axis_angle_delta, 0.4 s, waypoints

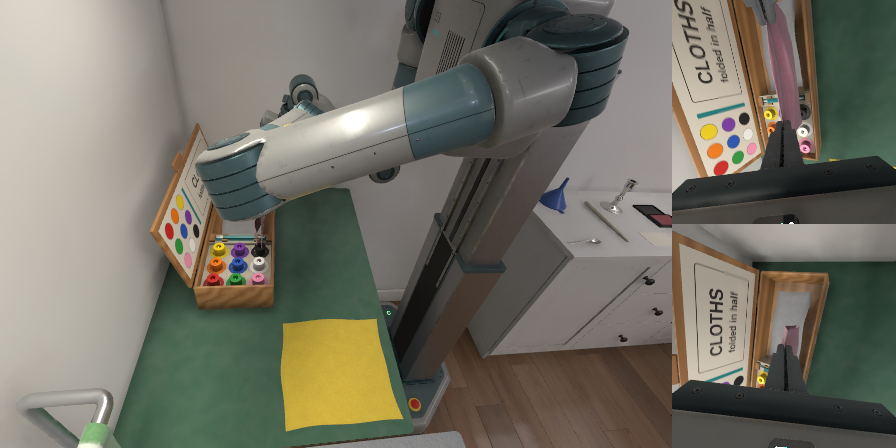R 469 -235 1002, 40 0 -92, -92 0 -40, 2. L 469 -60 1002, 41 0 -91, -91 0 -41, 2. Camera 429 639 1546, -17 -74 -65, -98 13 12

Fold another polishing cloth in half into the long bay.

right position: 4.4 -4.5 0.0; rotation: -0.52 0.84 -0.14 0.7; gripper: 0.3
left position: 4.4 -4.5 0.0; rotation: -0.88 -0.46 -0.11 0.3; gripper: 0.3
